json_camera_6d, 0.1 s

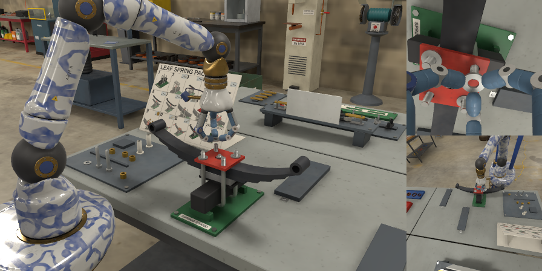R 36 12 1029, 2 93 37, 80 -23 55, 20, tips 0 -20 132, 16 9 132, -15 8 132. Base. Camera 1441, -2 -93 -38
{"arm": {"position": [0.036, 0.012, 1.029], "rotation": [-0.593, -0.286, 0.752, 0.805, -0.230, 0.547], "gripper": 0.020, "thumb": [0.000, -0.020, 0.132], "index": [0.016, 0.009, 0.132], "middle": [-0.015, 0.008, 0.132]}, "base": [0.000, 0.000, 0.000]}

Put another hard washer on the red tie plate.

{"arm": {"position": [0.037, 0.024, 1.035], "rotation": [-0.594, -0.286, 0.752, 0.805, -0.231, 0.547], "gripper": 0.006, "thumb": [0.000, -0.016, 0.130], "index": [0.012, 0.005, 0.129], "middle": [-0.012, 0.005, 0.130]}, "base": [0.000, 0.000, 0.000]}
